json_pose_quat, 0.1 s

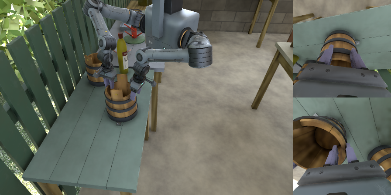R 459 -66 185, 0 -1 -100, 33 -94 1, 28. L 400 107 182, 8 -21 -97, 94 33 0, 55. Base. Camera 988 820 970, -52 -54 -66, -72 70 -1
{"right": {"position": [0.459, -0.066, 0.185], "rotation": [0.006, 0.986, 0.168, -0.002], "gripper": 0.028}, "left": {"position": [0.400, 0.107, 0.182], "rotation": [0.093, 0.575, 0.811, -0.064], "gripper": 0.055}, "base": [0.000, 0.000, 0.000]}

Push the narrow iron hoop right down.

{"right": {"position": [0.457, -0.066, 0.176], "rotation": [0.001, 0.986, 0.169, -0.005]}, "left": {"position": [0.397, 0.108, 0.174], "rotation": [0.083, 0.575, 0.812, -0.063]}}
